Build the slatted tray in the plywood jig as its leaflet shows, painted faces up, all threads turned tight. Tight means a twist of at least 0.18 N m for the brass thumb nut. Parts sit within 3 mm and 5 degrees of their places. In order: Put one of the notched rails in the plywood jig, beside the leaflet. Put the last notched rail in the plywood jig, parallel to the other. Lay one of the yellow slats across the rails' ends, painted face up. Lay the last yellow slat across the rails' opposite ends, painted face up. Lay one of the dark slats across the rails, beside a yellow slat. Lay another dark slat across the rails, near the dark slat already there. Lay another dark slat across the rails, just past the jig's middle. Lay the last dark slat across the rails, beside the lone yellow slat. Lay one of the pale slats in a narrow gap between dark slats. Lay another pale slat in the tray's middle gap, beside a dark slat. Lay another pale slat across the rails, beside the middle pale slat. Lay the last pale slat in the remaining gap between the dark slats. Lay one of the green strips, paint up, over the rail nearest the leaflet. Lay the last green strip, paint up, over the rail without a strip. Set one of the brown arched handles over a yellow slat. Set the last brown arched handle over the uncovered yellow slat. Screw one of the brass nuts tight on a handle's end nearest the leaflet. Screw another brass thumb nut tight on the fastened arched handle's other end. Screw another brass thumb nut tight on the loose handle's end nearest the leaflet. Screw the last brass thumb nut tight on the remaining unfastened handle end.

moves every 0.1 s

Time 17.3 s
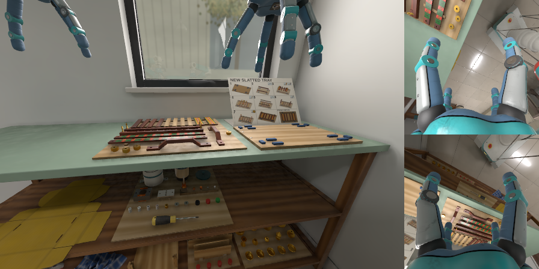C520 R532489313500600500401500516126t500427623i572500623m500572623r428500623e593448276 L431479322501600501599499484126t500573623i573500623m500427623r427500623e379440274 E509519

R500499499 L500499499
R500496499 L500496499
R500491499e500503503 L500491499e499501503
R500484499e499501504 L500484499e498499505
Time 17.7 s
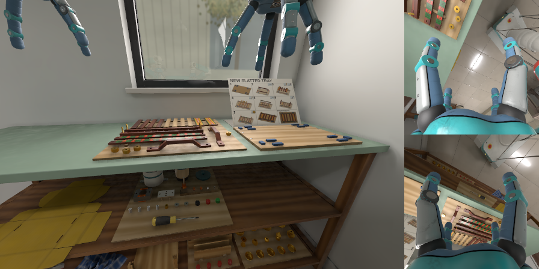C520 R532488313500600500401500516126t500427623i572500623m500572623r428500623e593450277 L431478322501600501599499484126t500573623i573500623m500427623r427500623e379442274 E509519

R499478499e498496504 L500479499e498495506
R499473498e497490503 L500474498e500490505
R500474498e497488502 L500473499e500487504
R500476499e498486501 L500475499e500486503
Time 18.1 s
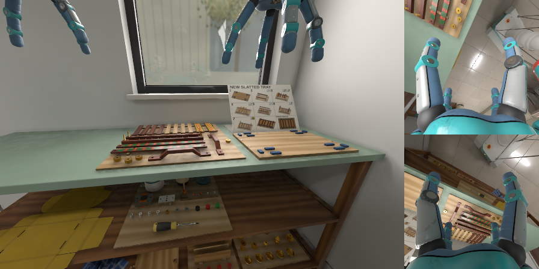C520 R532487313500600500401500516126t500427623i572500623m500572623r428500623e592454278 L431477322501600501599499484126t500573623i573500623m500427623r427500623e379446277 E509519

R500478500e498486501 L500477499e500486503
R500478500e498486501 L500479499e500486502
R500480499e499486501 L500480499e500486502
R500478498e499485501 L500478499e500485502
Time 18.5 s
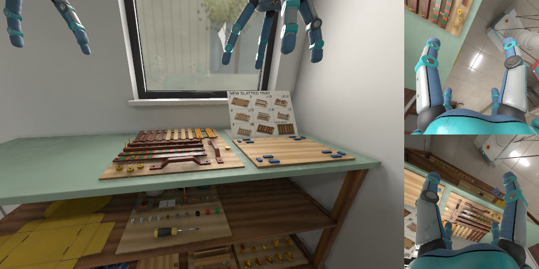C520 R532487313500600500401500516126t500427623i572500623m500572623r428500623e591458279 L431478322501600501599500484126t500573623i573500623m500427623r427500623e379450278 E509519

R500477499e498484501 L500477499e500485502
R499479499e498486501 L500479499e500486502
R500480499e498487501 L500480499e500487503
R500479499e498486501 L500479499e500487503
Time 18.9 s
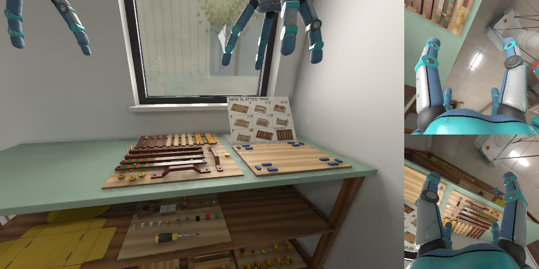C520 R532488313500600500401500516126t500427623i572500623m500572623r428500623e590461279 L431478322501600501599500484126t500573623i573500623m500427623r427500623e379453279 E509519

R500480499e498487501 L500480499e500488503
R500485499e499491502 L500485499e499490503
R500491499e499498502 L500492499e499496502
Re499502501 Le500502502
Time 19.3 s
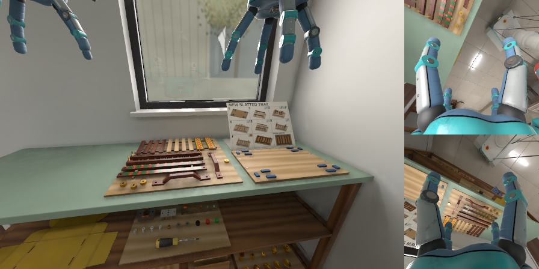C520 R532490313500600500401500516126t500427623i572500623m500572623r428500623e590464280 L431480322501600501599500484126t500573623i573500623m500427623r427500623e379455280 E509519

hold
hold
hold
hold
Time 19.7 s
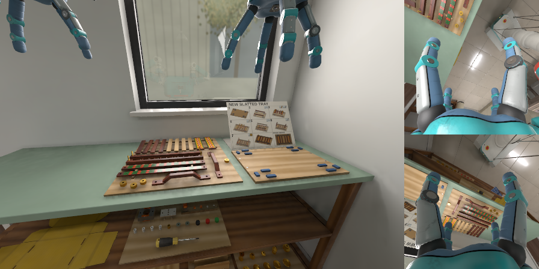C520 R532489313500600500401500516126t500427623i572500623m500572623r428500623e589464280 L431480322500600501599500484126t500573623i573500623m500427623r427500623e379456281 E509519

B503500495
B511500484
L500499501 B521499468
L502499503 B531498453
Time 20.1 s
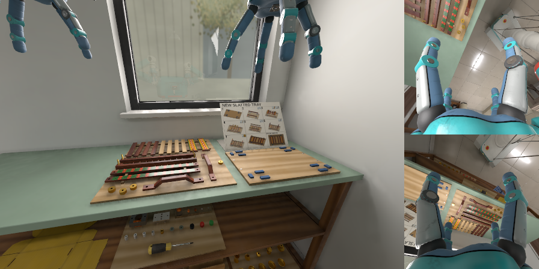C519 R532489313500600501401500516126t500427623i572500623m500572623r428500623e588464280 L431480322501600501599499484126t500573623i573500623m500427623r427500623e378456278 E509519

L503500504 B538497442
R502500501 B545496435
B549494435
B551492439
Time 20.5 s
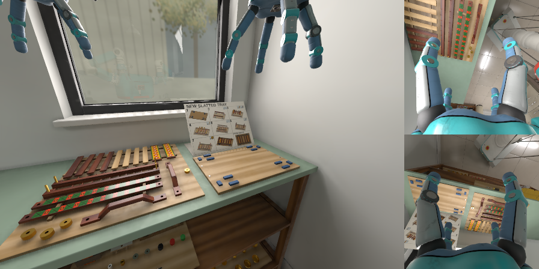C520 R533489313500600501401500516126t500427623i572500623m500572623r428500623e590464280 L432480322501600501599500484126t500573623i573500623m500427623r427500623e380456281 E509519

B550491444
B547489454
B542487465
B535486476
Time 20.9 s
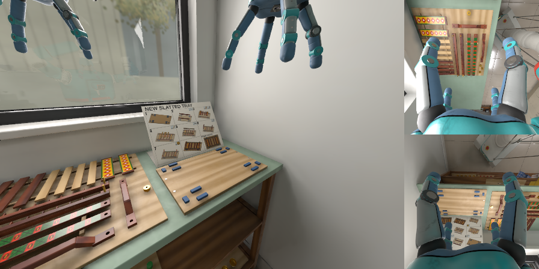C520 R533489313500600500401500516126t500427623i572500623m500572623r428500623e588464279 L432480322500600500599500484126t500573623i573500623m500427623r427500623e378456277 E509519

B527484488
R498498497 L499497496 B517483502
L498497495 B508482513
R498496495 B502482510
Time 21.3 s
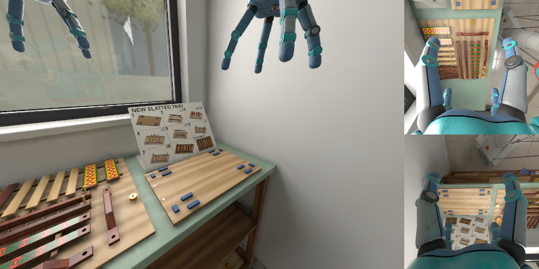C520 R532489313500600500401500516126t500427623i572500623m500572623r428500623e590464279 L431480322500600500599500484126t500573623i573500623m500427623r427500623e379455281 E509519

B499483490
R502499500 L502499500 B498483471
B498483453
R502499500 L502499501 B497482442
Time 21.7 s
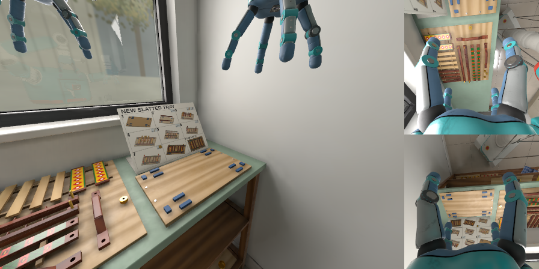C520 R532489313500600500401500516126t500427623i572500623m500572623r428500623e588464282 L432480322501600501599500484126t500573623i573500623m500427623r427500623e378456278 E509519

B496480438
B496478431
R500499499 B496476424
L502499501 B495474422
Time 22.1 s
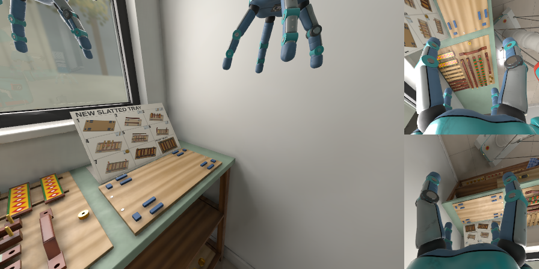C520 R533489313500600500401500516126t500427623i572500623m500572623r428500623e588464282 L432480322501600501599500484126t500573623i573500623m500427623r427500623e378456278 E509519

B495472421
B495469418
B495466422
L502499500 B494463431
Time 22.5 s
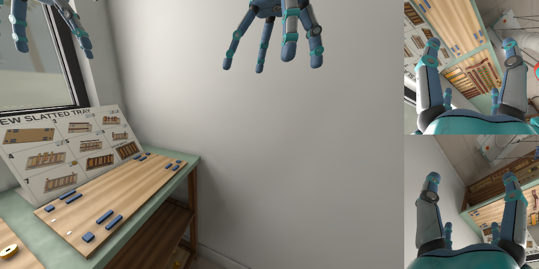C520 R533489313500600500401500516126t500427623i572500623m500572623r428500623e588464281 L432480322500600500599500484126t500573623i573500623m500427623r427500623e378456278 E509519

B494461432
B494458434
B495455445
B495453457
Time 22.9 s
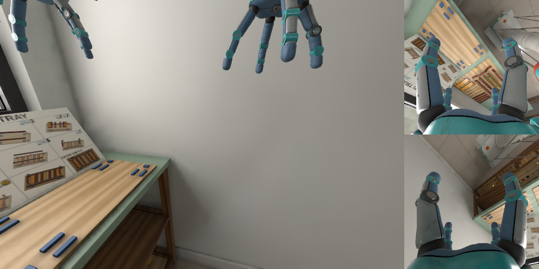C520 R533489313500600500401500516126t500427623i572500623m500572623r428500623e588464281 L432480322500600501599500484126t500573623i573500623m500427623r427500623e378456278 E509519

B495451469
L497498498 B495449479
L498498496 B495449480
L500498497
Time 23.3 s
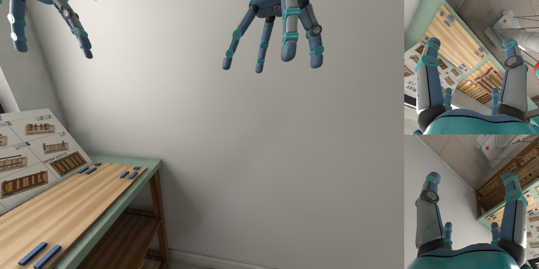C520 R533489313500600500401500516126t500427623i572500623m500572623r428500623e590464280 L432480322500600501599500484126t500573623i573500623m500427623r427500623e379456281 E509519

hold
hold
hold
hold
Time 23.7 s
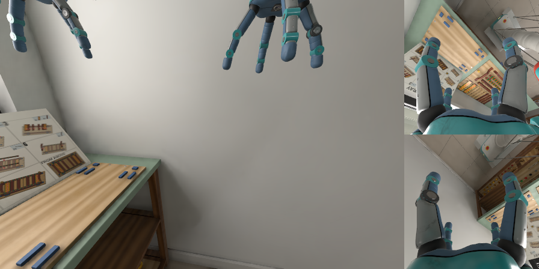C520 R533489313500600500401500516126t500427623i572500623m500572623r428500623e590464280 L432480322500600501599500484126t500573623i573500623m500427623r427500623e379456281 E509519

hold
hold
R499498499
hold
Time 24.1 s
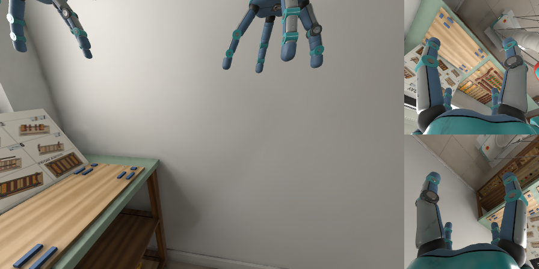C520 R533489313500600500401500516126t500427623i572500623m500572623r428500623e590464280 L432480322500600501599500484126t500573623i573500623m500427623r427500623e379456281 E509519

hold
B500500500 E503501
E521508
E551520
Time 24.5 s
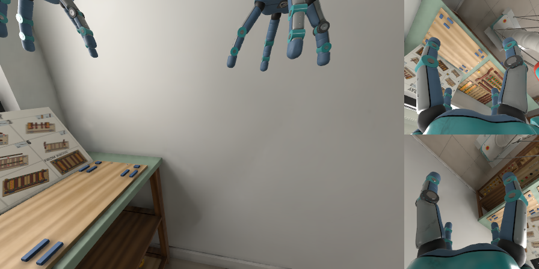C520 R535489312500600500402500518126t500427623i572500623m500572623r428500623e591464278 L434479323500600500598500482126t500573623i573500623m500427623r427500623e381455283 E510520

E583532
L498498498 E603540
E604540
R499499500 L499499499 E584532
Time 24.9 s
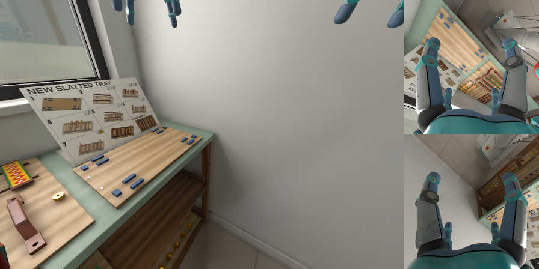C530 R568485291500600500418500557126t500427623i572500623m500572623r428500623e605459236 L481475344501600500582500443126t500573623i573500623m500427623r427500623e416451330 E535529

hold
hold
hold
hold
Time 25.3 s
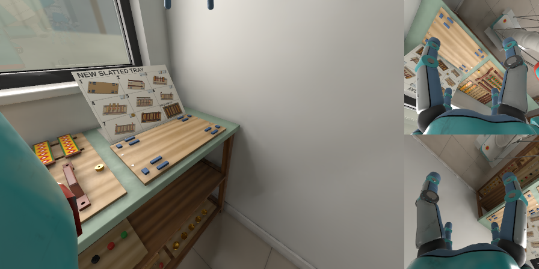C532 R576484283500600500426500567126t500427623i572500623m500572623r428500623e606458224 L496474345501600500574500433126t500573623i573500623m500427623r427500623e430450340 E542532

hold
hold
hold
L497503499500499500500t500494500i494500500m500506500r506500500
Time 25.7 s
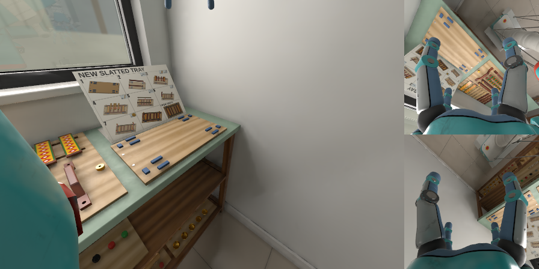C532 R576484283500600500426500567126t500427623i572500623m500572623r428500623e606458224 L496474345501600500574500433126t500572623i573500623m500427623r427500623e430450340 E542532

L493508500500497501500t500488500i488500500m500512500r512500500e490497497
R500499499 L487517501500495501500t500489500i488500500m500512500r512500500e482497495
L481526501500493500500t500491500i489500500m500511500r511500500
L473537501500490500500t500494500i489500500m500511500r511500500
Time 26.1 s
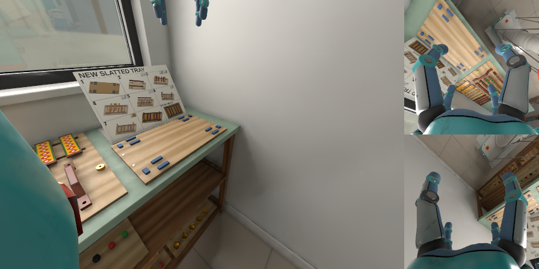C532 R576484283500600500426500567126t500427623i572500623m500572623r428500623e606459224 L490484346500600500580500440103t500559624i558500624m500442624r442500624e423450338 E542532

R499498499 L467545502500488500500t500495500i489500500m500511500r511500500
L463550503500486500500t500495500i489500500m500511500r511500500
L462552503500486500500t500494500i489500500m500511500r511500500
L462552502501486499500t500492500i489500500m500511500r511500500
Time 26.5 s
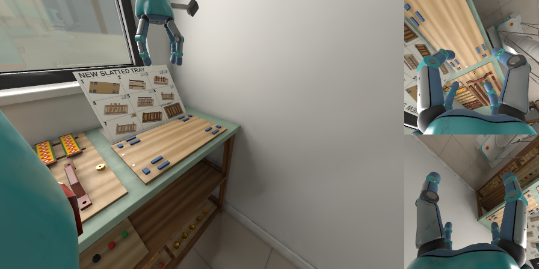C532 R576484283500600500426500567126t500427623i572500623m500572623r428500623e606458224 L475506348500600500590500457083t500552624i545500624m500455624r455500624e407454332 E542532

L462552502500485500500t500491500i488500500m500512500r512500500
L462552503500486500500t500491500i488500500m500512500r512500500
L462552503500486500500t500492500i495500500m500505500r505500500
L462552503500486500500t500489500i494500500m500506500r506500500
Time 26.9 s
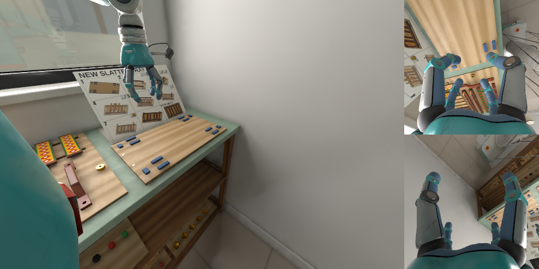C532 R576484283500600500426500567126t500427623i572500623m500572623r428500623e606458224 L461526350500600500597500475063t500542624i534500624m500466624r466500624e396453324 E542532

L462552503500486500500i498500499m500502499r502500499
L462551503501486500500t500494499i487500497m500513497r513500497
L465548502501487500500t500496500i498500500m500502500r502500500
L470540501500489500500t500493498i492500498m500508498r508500498
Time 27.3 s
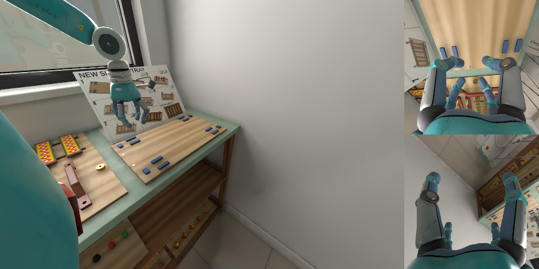C532 R576484283500600500426500567126t500427623i572500623m500572623r428500623e606458224 L444551351500600500600500497046t500533623i527500622m500473622r473500622e393455322 E542532

L477531501500491500500t500497500i504500501m500496501r496500501
L485521501501494500500
L491512500501496500500
L495505500
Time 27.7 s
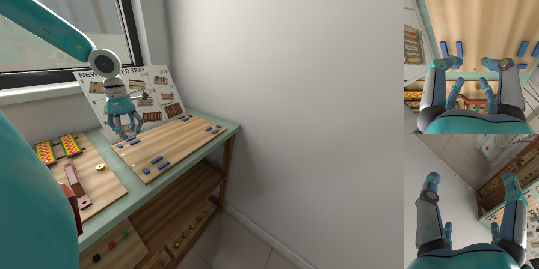C532 R576484283500600500426500567126t500427623i572500623m500572623r428500623e606458224 L438560352500600501600500506047t500530623i530500623m500470623r470500623e392458322 E542532

hold
hold
hold
hold
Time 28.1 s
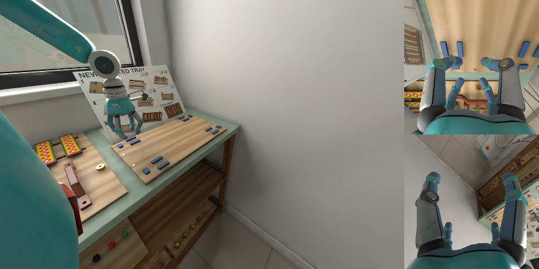C532 R576484283500600500426500567126t500427623i572500623m500572623r428500623e606458224 L438560352500600501600500506047t500530623i530500623m500470623r470500623e392459322 E542532

L500498499
L500497499
hold
hold
